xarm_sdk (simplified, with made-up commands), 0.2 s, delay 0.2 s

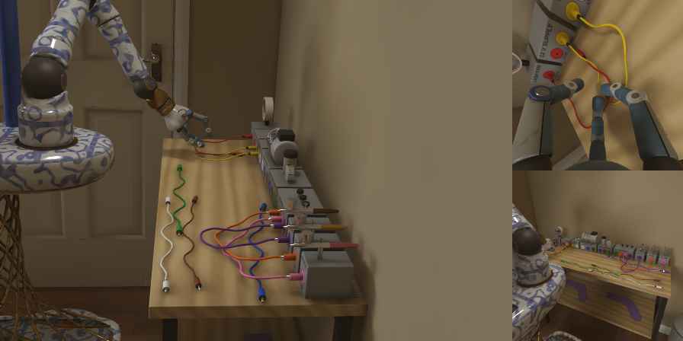R 494 289 50, 71 8 -70, -70 -6 -72, 23, tips 0 -32 147, 12 7 146, -12 7 147. Base. Camera 421 -1585 660, 13 93 -35, 99 -11 6
arm.set_servo_cartesian([494.2, 288.6, 50.2, -134.3, 0.4, -84.3])
arm.set_gripper_position(140)
arm.move_thumb(0.0, -31.6, 146.5)
arm.move_index(11.9, 6.9, 146.4)
arm.move_middle(-11.7, 6.9, 146.6)
base.move(0.0, 0.0, 0.0)

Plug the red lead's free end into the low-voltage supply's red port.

arm.set_servo_cartesian([507.2, 350.7, 38.2, -145.2, -0.3, -96.8])
arm.set_gripper_position(139)
arm.move_thumb(0.0, -31.6, 146.0)
arm.move_index(12.0, 6.9, 146.5)
arm.move_middle(-11.6, 6.9, 146.6)
base.move(0.1, 0.1, 0.0)
